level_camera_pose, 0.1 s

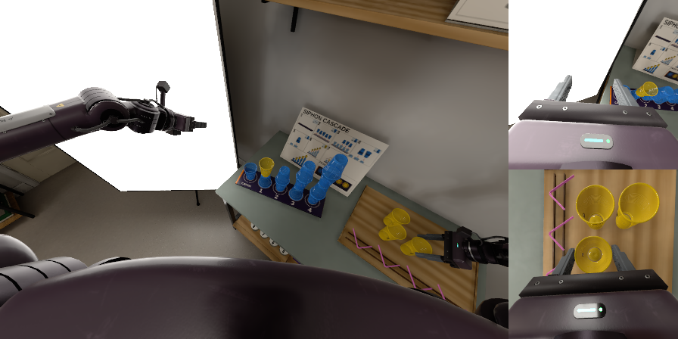R 646 710 127, -41 87 27, 56 0 83, 68. L -223 413 495, 28 66 70, 93 0 -38, 78. Base. Camera 1562, 0 83 57, 100 0 0
R662678282459587527556500583068 L444603374528566570593500462078 B500500500

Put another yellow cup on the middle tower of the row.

R662677282459587527556500583068 L444603374529566570593500462078
